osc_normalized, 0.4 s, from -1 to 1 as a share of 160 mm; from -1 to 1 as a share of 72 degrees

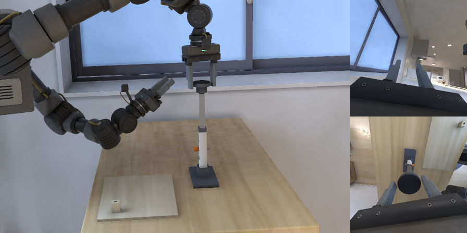R 644 -167 1063, 1 0 -100, -100 0 -1, 67. L 627 76 1034, 82 3 58, 4 -100 1, 41. Base. Camera -36 -1617 1367, 36 90 -25, 92 -38 -3

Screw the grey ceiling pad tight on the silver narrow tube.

[0.000, 0.001, 0.002, -0.002, 0.000, 0.525, -0.21, 0.000, 0.000, 0.000, 0.000, 0.000, 0.000, 0.25, 0.000, 0.000, 0.000]
